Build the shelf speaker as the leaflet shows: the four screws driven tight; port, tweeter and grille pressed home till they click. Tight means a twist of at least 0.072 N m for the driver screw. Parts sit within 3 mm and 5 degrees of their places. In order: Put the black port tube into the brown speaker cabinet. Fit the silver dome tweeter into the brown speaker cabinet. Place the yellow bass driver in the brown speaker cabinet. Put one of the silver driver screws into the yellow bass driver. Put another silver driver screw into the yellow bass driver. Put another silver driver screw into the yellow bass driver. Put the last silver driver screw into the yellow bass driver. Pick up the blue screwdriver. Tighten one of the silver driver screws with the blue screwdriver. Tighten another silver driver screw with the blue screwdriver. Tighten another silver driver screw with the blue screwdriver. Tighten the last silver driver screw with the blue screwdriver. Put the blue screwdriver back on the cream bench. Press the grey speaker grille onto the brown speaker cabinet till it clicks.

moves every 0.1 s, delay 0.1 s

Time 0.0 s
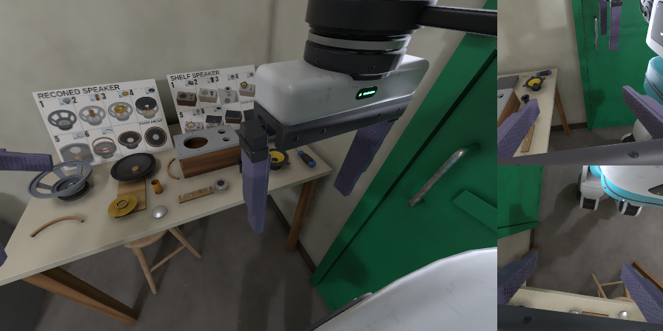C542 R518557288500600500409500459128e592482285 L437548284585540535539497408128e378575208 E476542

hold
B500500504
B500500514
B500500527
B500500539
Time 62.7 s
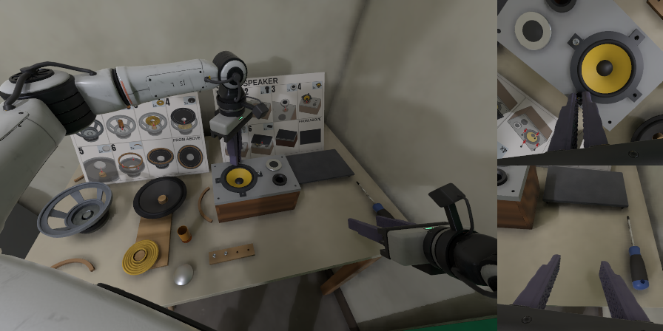C545 R570612306493577564599501510060e608598207 L490608355500600500443500418008e423540319 E518546

L500500500500531501514
L500500501500511500500
hold
hold
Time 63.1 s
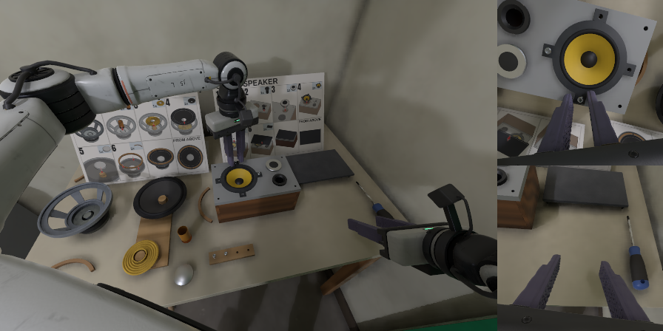C545 R570612306493577564599501510060e607598207 L490609355500600500416500446022e424540319 E518546

L500495499
L500490499
L500492500
hold
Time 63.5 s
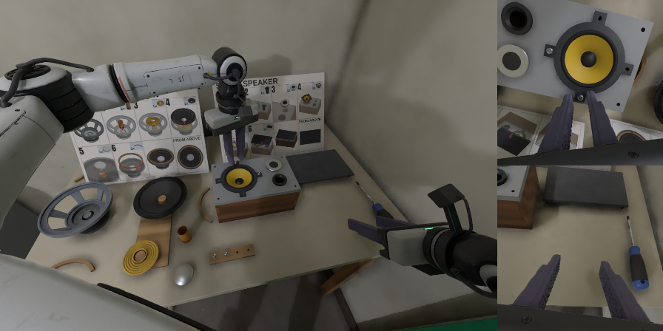C545 R570612306493577564599501510060e608598207 L490606355501600500416501445022e423539319 E518546

hold
L500500500
L500499498500499501500
L499494490500495501500
L498490480500490500500
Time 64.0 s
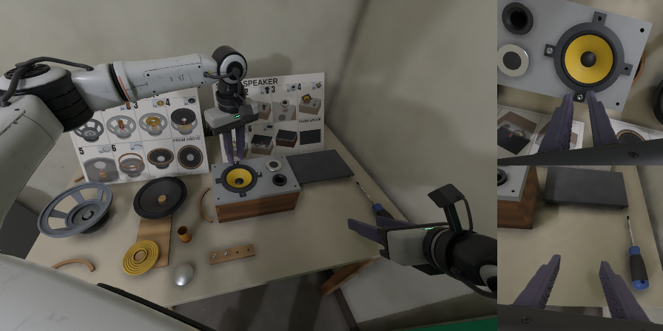C545 R570612306493577564599501510060e608598207 L490606355500600500417500445022e424539319 E518546

L497488471500485500500
L497488464500482500500
L497491460500482500500
L497495459499482500500
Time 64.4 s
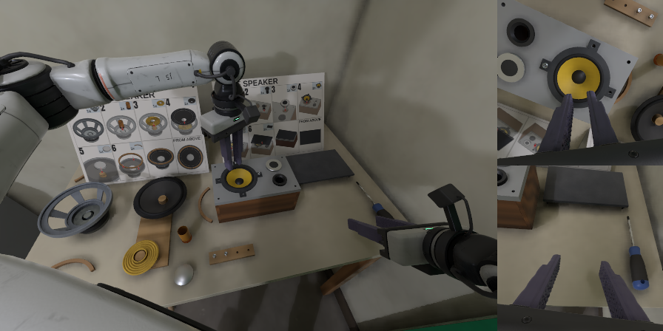C545 R570612306493577564599501510060e608598207 L489601343500600501430500429022e418537317 E518546

L497498459499481500500e490496496
L497500459499481500500e490495496
L497502459499481500500
L497505460499481500500
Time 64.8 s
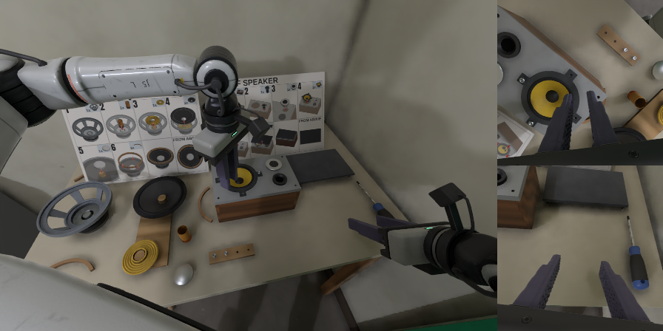C545 R570611306493577564599501510060e608598208 L487599324500600501453501412022e413534315 E518546

L497511462499481500500
L497518464499481500500
L497525469499481500500
L498531475499482500500
